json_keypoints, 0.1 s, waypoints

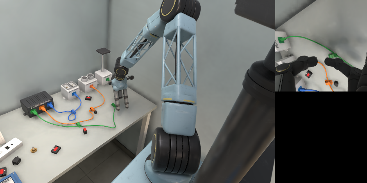R 642 -390 95, 29 -22 -93, -83 42 -36, 17, tips 0 -21 158, 30 125 157, 0 19 160, -30 125 157. Base. Camera -37 425 879, 43 -69 -58, -79 -60 12
{"arm": {"points": [606.9, -362.8, 206.5, 657.5, -397.5, 101.6, 626.5, -381.9, 88.1], "thumb": [0.0, -21.4, 157.7], "index": [30.3, 124.6, 157.0], "middle": [0.0, 19.2, 160.3], "ring": [-30.3, 124.7, 156.9]}, "base": [0.0, 0.0, 0.000]}

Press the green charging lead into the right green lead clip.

{"arm": {"points": [595.8, -347.0, 197.1, 640.8, -371.3, 86.8, 605.0, -362.4, 76.9], "thumb": [0.0, -22.3, 158.5], "index": [30.3, 125.5, 156.8], "middle": [0.0, 18.5, 160.5], "ring": [-30.3, 125.1, 157.2]}}
